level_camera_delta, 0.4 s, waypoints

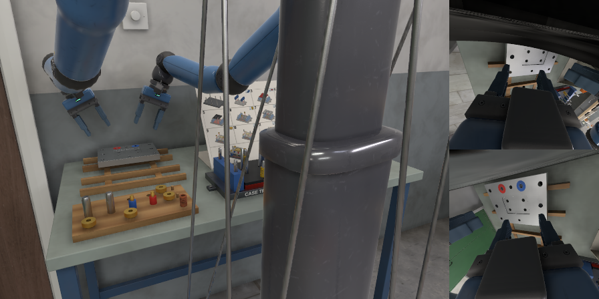R -280 248 1061, -37 91 -16, 85 40 34, 60. L -430 247 1004, 38 91 15, 85 -41 33, 60. Base. Camera 384, 0 31 95, 100 1 0

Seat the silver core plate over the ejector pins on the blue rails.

R499546500 L500546500 B500500500
